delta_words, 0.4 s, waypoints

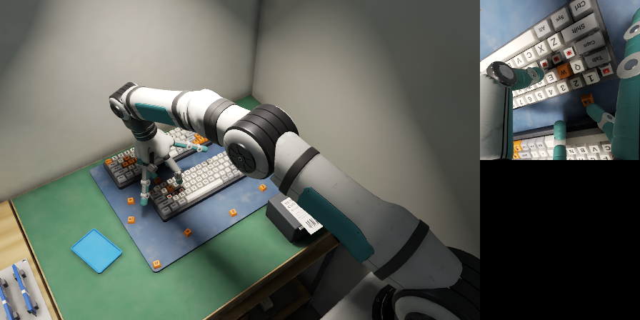R -152 840 670, 29 95 -7, -69 26 68, 74, tips 0 -45 147, 109 -35 133, 27 37 147, -26 36 146, -113 -37 129. Base. Camera 895, 4 75 65, 100 -5 0

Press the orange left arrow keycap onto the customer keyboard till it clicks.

R left 2 up 7 ccw 1 tipleft 1 close 2t500502500i504499496m498498499r501499500l500500500 B500500500
